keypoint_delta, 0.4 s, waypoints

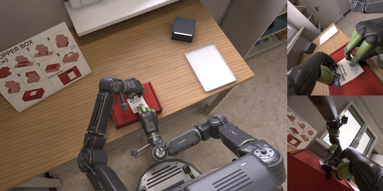R -8 1005 343, -24 56 79, -17 -83 53, 7, tips 14 32 124, 24 53 127, 7 56 124, -10 42 58, -22 41 53. L -33 1018 415, -1 100 0, -89 0 -45, 19, tips 15 -30 124, 21 -64 125, 4 -64 125, -12 -65 121, -28 -68 109. Base. Camera 1885, 1 92 38, 100 -1 0

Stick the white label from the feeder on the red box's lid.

R500499500508540475492461526t502472497i500522499m500519501r500499506l501498505 L500507500494499496503500501t501502501i500495501m501497502r500499500l500500500 B500500500
